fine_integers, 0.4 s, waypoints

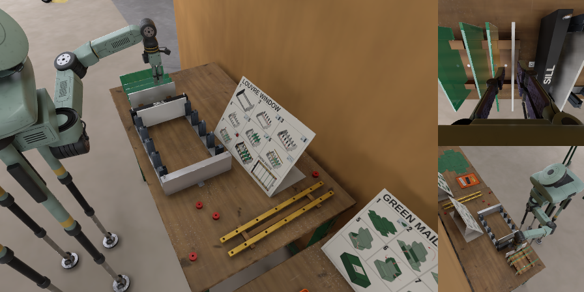R 656 306 153, 0 0 -100, -1 -100 0, 24. Base. Camera 390 -849 871, 32 61 -72, 88 -47 0
65574,30602,15283,31383,-173,-67,2400,0,0,0

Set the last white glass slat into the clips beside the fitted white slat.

62405,30184,13094,31390,-46,-75,1802,19,-11,0
